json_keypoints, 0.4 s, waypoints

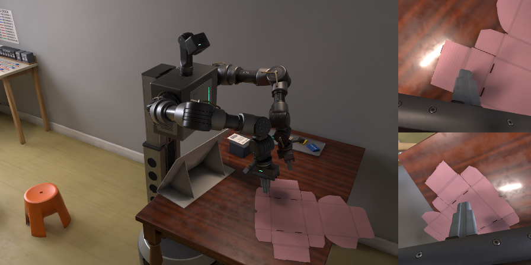R 593 -290 261, 17 5 -99, -97 17 -16, 0. L 592 92 135, 25 17 -95, 50 -87 -2, 0. Base. Camera 921 -1431 1184, -42 76 -50, 87 49 1
{"right": {"points": [573.1, -295.5, 379.0, 602.7, -291.7, 262.4, 583.3, -288.3, 259.2]}, "left": {"points": [562.3, 72.2, 249.0, 597.0, 83.5, 134.3, 587.1, 100.8, 134.7]}, "base": [0.0, 0.0, 0.000]}

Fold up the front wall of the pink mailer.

{"right": {"points": [574.7, -301.5, 355.3, 609.4, -293.3, 240.2, 589.5, -296.0, 235.9]}, "left": {"points": [598.0, 99.2, 217.8, 649.1, 108.3, 109.1, 641.6, 127.1, 109.0]}}
